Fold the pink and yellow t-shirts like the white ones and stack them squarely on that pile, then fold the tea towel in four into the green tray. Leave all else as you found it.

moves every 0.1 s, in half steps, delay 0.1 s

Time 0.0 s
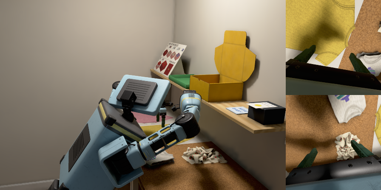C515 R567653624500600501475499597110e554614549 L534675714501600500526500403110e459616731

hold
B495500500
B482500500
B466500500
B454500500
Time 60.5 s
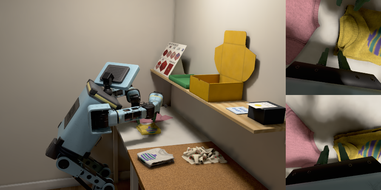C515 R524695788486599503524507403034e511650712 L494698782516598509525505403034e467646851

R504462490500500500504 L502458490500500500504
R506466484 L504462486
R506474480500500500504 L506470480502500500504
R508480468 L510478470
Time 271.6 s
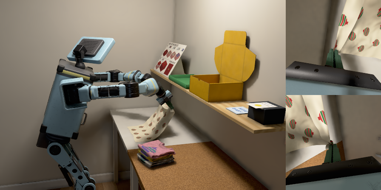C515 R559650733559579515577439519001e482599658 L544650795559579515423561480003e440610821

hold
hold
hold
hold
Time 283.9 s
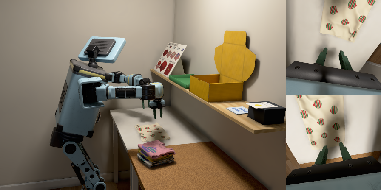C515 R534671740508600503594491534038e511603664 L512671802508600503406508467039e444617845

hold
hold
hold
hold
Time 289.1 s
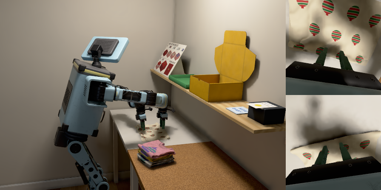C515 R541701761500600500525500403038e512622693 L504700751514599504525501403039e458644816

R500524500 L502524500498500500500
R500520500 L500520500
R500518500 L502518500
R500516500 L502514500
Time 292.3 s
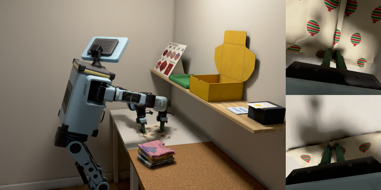C515 R541707762500600500525500403015e511626695 L505707751513599503525500403016e457648814

hold
hold
R500504498500500500494 L500504502500500500494
R500504498500500500494 L500504502500500500494
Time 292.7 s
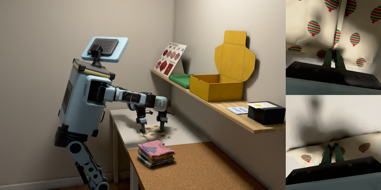C515 R541707762500600500525500403010e511626695 L505707751514599503525500403005e457648814

R500504500498500500495
R500504500498500500495
R500504500500500500495
hold
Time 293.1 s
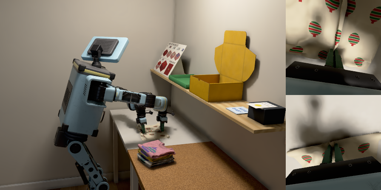C515 R541707762500600500525500403009e511626695 L505707751514599503525499403004e457648815

hold
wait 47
R500496498 L500496500
R500490498 L498490500
R500482500500500498500 L498482500
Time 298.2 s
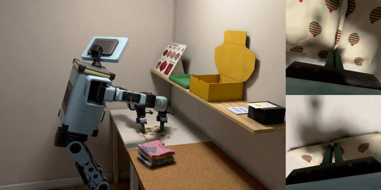C515 R541706761500600500525500403009e511626695 L505707751514599503525500403003e457648815

R498476500 L496476500
R498474498500500498500 L496474500502500498500
R498474498500500498500 L498474498e508484506
R498476500500500498500 L498476498
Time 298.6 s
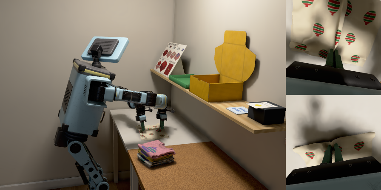C515 R541701761502600500525500403009e512623693 L504701751515599504525500403003e457646816

R498478500500500498500 L496476500
R498478500 L496478500
R498484500500500498500 L498484500
R500492500 L498492498
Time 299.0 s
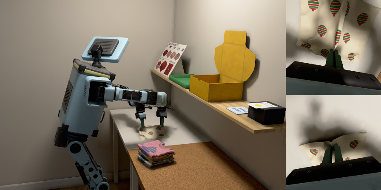C515 R540696761503600500525500403009e514620691 L504696751515599504525500403003e459643817

hold
hold
hold
R498492500 L498492500500498500500
R498484498 L498482500500496500500
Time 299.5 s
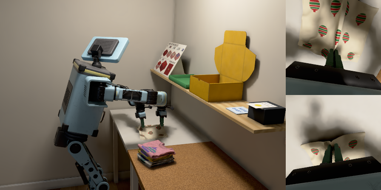C515 R540696761503600500525500403009e514619691 L504696751515599504525500403003e459643817

R498478498502498498500 L496478500
R496476498 L496478498
R496474498500500498500 L496474498
R496472500500500496500 L494472498500500498500
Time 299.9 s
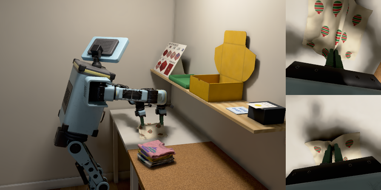C515 R539691761504600501526500403009e515617688 L503691751515599504527500404003e459642817

R494472500 L494470498
R494470498502500498500 L492470500
R494466496502500496500 L492468500502502498500
R492466496500500496500 L492466498e506480504
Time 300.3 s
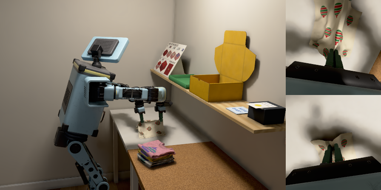C515 R538685761507600502525500403009e516613686 L502685751516599504527500404003e460639818

R492464498500500496500 L492464498500502498500e508478504
R492462498502502496500 L492462498500502498500
R490462494 L488462498502502496500
R490458494502502496500 L486458498502502496500e508466506
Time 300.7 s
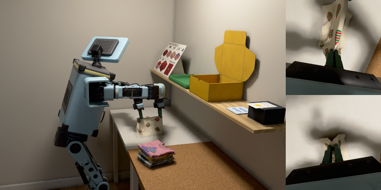C515 R536677760510599503525500403009e516608684 L500677750518598504525500403003e462635819

R486458494502504494500 L484456498502504496500e510450512
R486456494502506492500 L484456500504506494500e512442514
R486458492502506492500 L484458502504506494500e510442512
R492454492504508492500 L486456504504506492500e506450512
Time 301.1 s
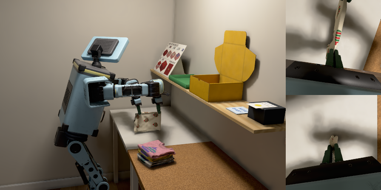C515 R533668759514599504522501402009e517602680 L497667750523597506522501402003e464626820

R496454494506510492500 L492454508504510492500e504448512
R500458492506512492500 L496458510506514494500e502444514
R504458490506516492500 L498458514508518492500e498448514
R504458488508520492500 L500458518510522492500
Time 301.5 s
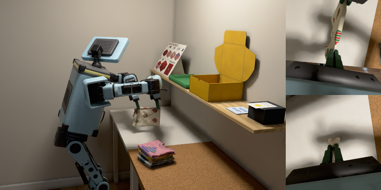C515 R532658757521598506515503401009e517597677 L495658752529596507515503401003e465614823

R504460488512524492500 L500460522512524492500
R504460486514526492500 L502458524512526492500
R502458484514528490500e496472476 L504458524514528492500
R502458484514528490500 L506458526516530492500
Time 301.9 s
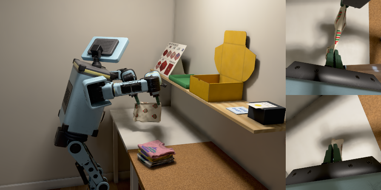C515 R533649754528595510498511401004e516592671 L495649756537593509497510401003e463606827

R502456486514526490500 L506456526516528490500
R502458486516526490500 L508456526516526490500
R502454490516524490490 L510456524518524490500
R502454490516522490500 L512454522518522490500
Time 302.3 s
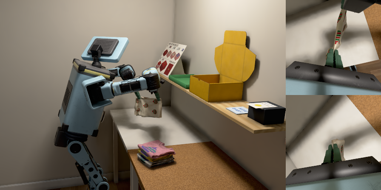C515 R533639751538591514479523405004e515587666 L497639762546588510477523405003e460599832

R504454490516520488500 L514452524518522490500
R502454492518520488500 L516452524520522488500
R504452494520520488500 L516452524520522488500
R504452494520520488500e492476484 L518452524520520488500
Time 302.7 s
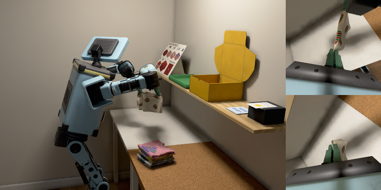C515 R533629749549586518467537413004e514583662 L500629767555582514464538415003e457591835

R504452496520518488500 L522452524522518488500e482462510
R506452496520516488500 L522452524522516488500
R506450498520516486500 L522448522522516488500
R504452500518514488500 L522450520520514490500
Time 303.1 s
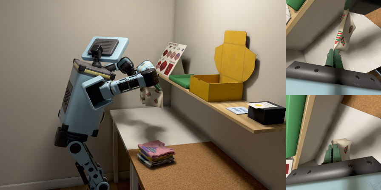C515 R534618748559577523460553425004e512579658 L505618772565574517457554428003e453584837

R504450502518512488500 L522450520520512490500
R506448502520512488500 L520450520520512488500
R506448502518510488500 L520448518518510488500
R504448504518508488500e492480496 L520448518518508488500
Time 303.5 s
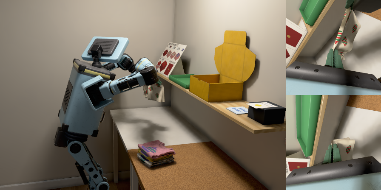C515 R535607748569568527459566437004e511576657 L510607776573565521456568441003e450579839

R506448506518508488500 L518448518518508488500
R506450506518508490500 L518448518518506490500
R506450506516506490500 L518450518516504490500
R506448506516506488500 L518448516516504490500
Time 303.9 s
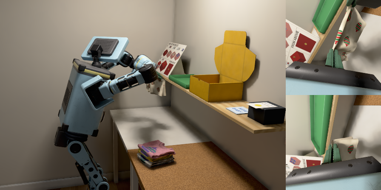C515 R536596749576558531462577449004e509573657 L514596780579556525459579454003e447574839

R506448508516504490500 L518450516516504490500e486476498
R506450508516504490500 L516450514516504490500e486476498
R506452508514504490500 L516452514514504490500e486480500
R506454508514502490500 L516454514514502490500
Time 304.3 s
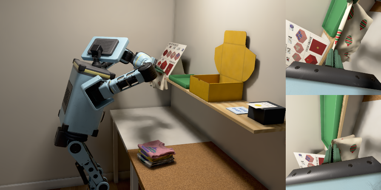C515 R537584751581548534467585460004e508570657 L518584783584546528464586465003e444569839

R506454508514502490500e492484500 L514454514514502492500
R506456508512502492500 L514456512512502492500
R506458508512502492500 L512458512510500492500
R506462508510502492500 L512464512510500492500
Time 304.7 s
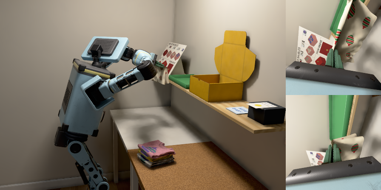C515 R539574752585538537473591469004e507567657 L521574786588538530470592474003e442565839

R506464508510500492500 L512464510510500492500
R506468506508500494500 L510468510508500494500
R504480502504500496500 L506480504506500496500
R500492502502500498500 L502492502502500498500
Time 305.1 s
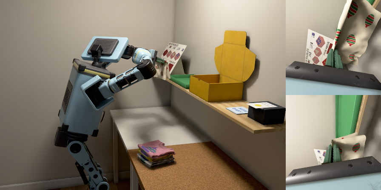C515 R540567754587531538477594475004e507566658 L524567788589531533475595480003e441563838

hold
R500502500
hold
hold
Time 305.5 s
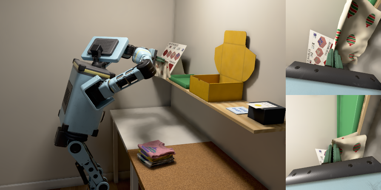C515 R540566754587530539478595476004e507566659 L524566788590530533475595481003e441563838

hold
hold
hold
hold
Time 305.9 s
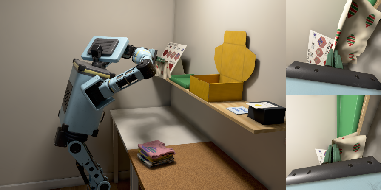C515 R540566754587530539478595476004e507566659 L524566788590530533475595481003e441563838

hold
hold
hold
B500498495
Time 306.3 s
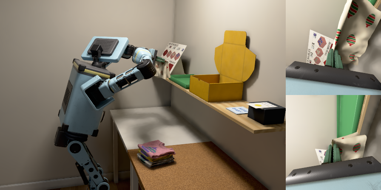C515 R540566754587530539478595476004e507566659 L524566788590530533475595481003e441563838

B501493481
B503488463
B504484452
L504502494 B504483451
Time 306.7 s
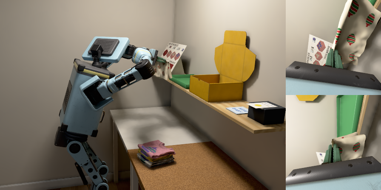C515 R542566745589530533477595477004e504566651 L528566780591530528474595482003e448563833

R500500498 B503485460
B502492477
hold
hold
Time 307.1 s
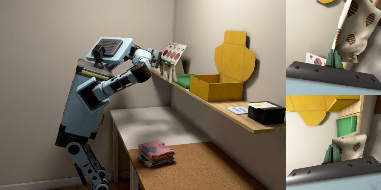C515 R548566721593530523474595480004e498566634 L538566757594530517472595486003e464563822

hold
hold
hold
hold
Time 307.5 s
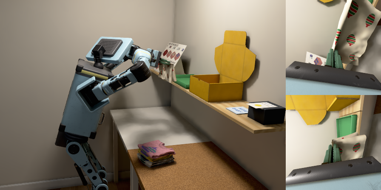C515 R547566723593530523474595480004e498566634 L537566759594530517472595485003e464563822

hold
hold
L500500500
hold
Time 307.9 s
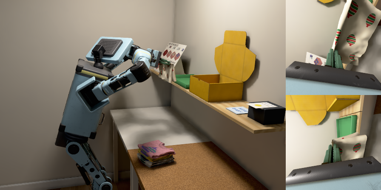C515 R547566723593530523474595480004e498566634 L537566759594530517472595485003e464563822

hold
hold
hold
hold
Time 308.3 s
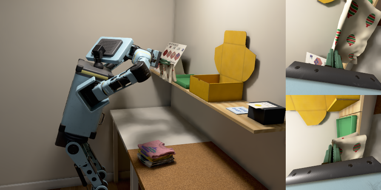C515 R547566723593530523474595480004e498566634 L537566759594530517472595485003e464563822

hold
hold
hold
hold
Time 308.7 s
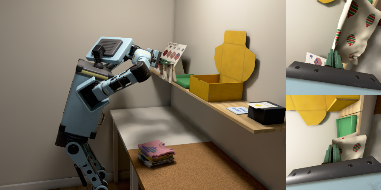C515 R547566723593530523474595480004e498566634 L537566759594530517472595485003e464563822

hold
hold
hold
hold
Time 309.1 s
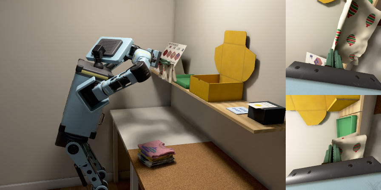C515 R547566723593530523474595480004e498566634 L537566759594530517472595485003e464563822

hold
hold
hold
hold
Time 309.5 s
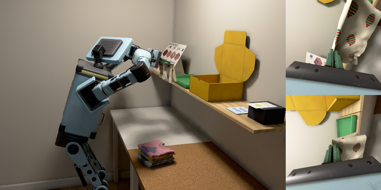C515 R547566723593530523474595480004e498566634 L537566759594530517472595485003e464563822

hold
hold
R506492502502500500500 L506492502
R512484502504500500500 L512484504502500498500
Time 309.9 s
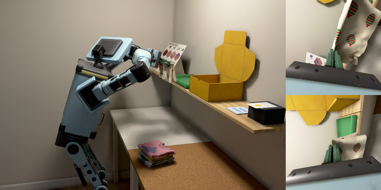C515 R547566723593530523474595480004e498566634 L537566759594530517472595485003e464563822

R516480504504500500500 L516480504
R520478504504498500500 L520478506504498500500
R524476506506498500500 L524476506
R526476506506500500500 L526476506504498500500
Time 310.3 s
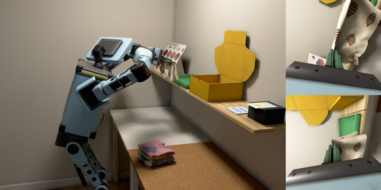C515 R551562723592530524474595482004e498566635 L541562760594529518473595487003e464562821

R528478508506500500500 L530478508504498498500
R532480510 L532480510
R536486510504500498500 L536486512
R538490510506500498500e504502512 L540490511502500498500
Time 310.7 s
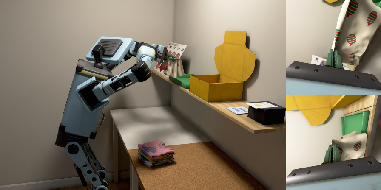C515 R557557725592529526474595486004e499566638 L547557761594528520474596489003e465561818

R544492509e504502514 L546494511
R550494511504500498500e506502522 L550494511502500498500
R554498515504502498500 L556496515502500498500
R558496515504502496500 L558494517502500496500e512506486
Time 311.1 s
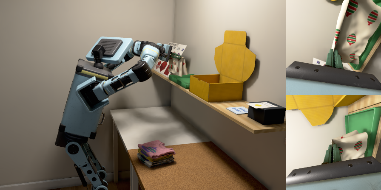C515 R567555727592527527475596489004e500567641 L557555763594527520474596490003e468563816

R558496515504500498500 L558498515e514506482
R558496513504500498500 L558498515e518512480
R554500513504500498500 L556500513502500496500e518510478
R550500513 L550498513
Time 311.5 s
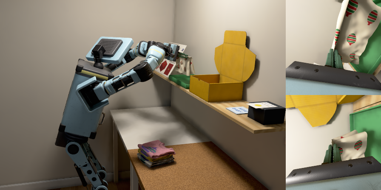C515 R580554730593525526476597491004e502569648 L570555767594526521476597491003e471565812

R544502511504500498500 L546502511
R540502511 L542502511500500498500
R540504511502502498500 L538504510500500496500
R538504510502502496500 L536506510
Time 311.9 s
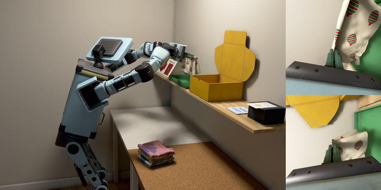C515 R590555733593524527477597493004e504571655 L581555769595524521478597491003e474567807

R532508510504500498500 L534508510
R530508508504500498500 L532508508500500498500
R526508506 L528508506
R524508506 L524508506502500498500
